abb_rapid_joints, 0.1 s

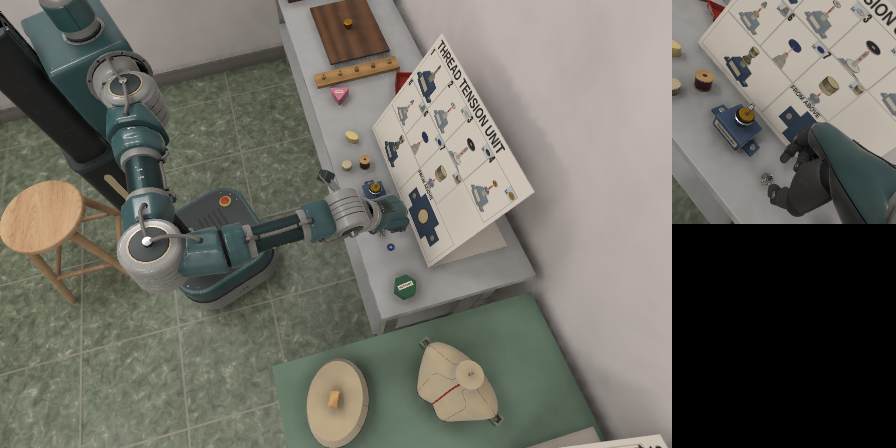R joints 87 110 -96 97 100 -45 -16, 373 -573 848, 1 1 -100, 100 -3 1, 18, tips 15 23 124, 16 70 125, 6 44 74, -10 40 66, -22 39 60. Torso joints 591. Base. Camera 82 -878 1690, 22 39 -89, 82 -57 -5
MoveAbsJ [86.9,110.0,-96.0,97.2,99.7,-44.6,-15.7], vmax, fine, tool0;
g_MoveTo 18.4;
Set_thumb [15.3,23.4,124.3];
Set_index [15.5,70.0,125.0];
Set_middle [6.0,43.7,74.1];
Set_ring [-10.0,39.9,66.0];
Set_little [-21.5,38.5,59.6];
Set_torso [590.8];
Set_base [0.0,0.0,0.0];

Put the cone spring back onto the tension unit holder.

MoveAbsJ [86.6,109.7,-97.1,96.8,99.9,-43.5,-16.7], vmax, fine, tool0;
g_MoveTo 19.4;
Set_thumb [15.1,23.5,124.1];
Set_index [15.4,70.7,124.9];
Set_middle [5.5,43.9,74.1];
Set_ring [-10.0,40.0,66.6];
Set_little [-21.3,38.4,59.6];
